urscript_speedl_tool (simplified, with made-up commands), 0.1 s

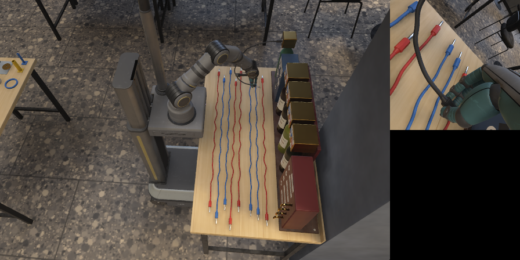R 271 1394 1164, 7 96 -26, 36 21 91, 9, tips 13 28 104, 18 49 105, 3 50 105. Base. Camera 1476, -5 85 52, 100 5 0

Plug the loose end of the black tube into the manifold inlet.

speedl(in_tool([-0.075, 0.020, 0.024, -0.01, -0.12, -0.51]), a=5)
rq_move(255)
set_thumb([0.000, 0.000, 0.000])
set_index([0.000, 0.000, 0.000])
set_middle([0.000, 0.000, 0.000])
set_base([0.000, 0.000, 0.00])
